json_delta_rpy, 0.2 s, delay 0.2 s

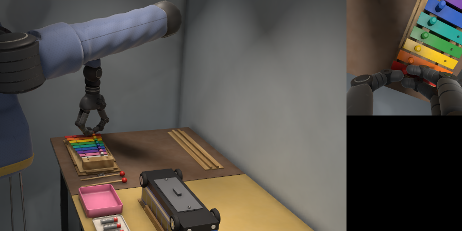R 660 167 39, 0 0 -100, -99 15 0, 0, tips 0 -13 158, 15 14 160, -15 5 157. Base. Camera -525 -1239 719, 74 60 -31, 65 -76 6

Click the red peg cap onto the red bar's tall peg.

{"arm": {"position": {"x": -0.2, "y": -0.1, "z": -5.3}, "index": {"index_x": 0.0, "index_y": -1.4, "index_z": -0.8}}}
